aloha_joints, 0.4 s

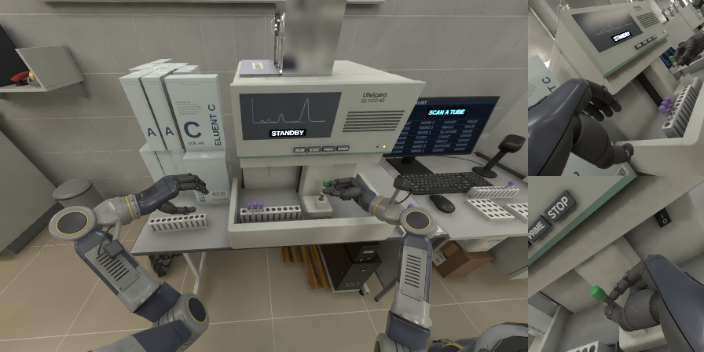R joints 49 22 -20 102 69 -71 31, 535 -238 174, 33 90 -27, 94 -34 1, 0, tips 15 37 124, 16 59 125, 7 44 66, -10 42 60, -22 41 54. L joints -9 35 46 107 64 -108 -52, 483 157 205, 41 -59 -70, -39 57 -72, 49, tips 15 -15 124, 21 -79 125, 4 -79 125, -12 -79 122, -28 -81 109. Torso joints 499. Camera 119 -6 574, 78 -5 -63, -7 -100 0
[-0.160, 0.608, 0.800, 1.876, 1.117, -1.888, -0.899, 0.51, 0.015, -0.015, 0.124, 0.021, -0.079, 0.125, 0.004, -0.079, 0.125, -0.012, -0.079, 0.122, -0.028, -0.081, 0.109, 0.857, 0.390, -0.347, 1.783, 1.213, -1.239, 0.548, 0.00, 0.015, 0.037, 0.124, 0.016, 0.059, 0.125, 0.007, 0.044, 0.066, -0.010, 0.042, 0.060, -0.022, 0.041, 0.054, 0.499]

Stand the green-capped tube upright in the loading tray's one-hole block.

[-0.160, 0.608, 0.800, 1.876, 1.117, -1.888, -0.899, 0.51, 0.015, -0.015, 0.124, 0.021, -0.079, 0.125, 0.004, -0.078, 0.125, -0.012, -0.079, 0.122, -0.028, -0.082, 0.109, 0.857, 0.347, -0.346, 1.757, 1.221, -1.220, 0.480, 0.00, 0.016, 0.041, 0.123, 0.017, 0.055, 0.124, 0.007, 0.044, 0.066, -0.010, 0.042, 0.060, -0.021, 0.041, 0.053, 0.499]
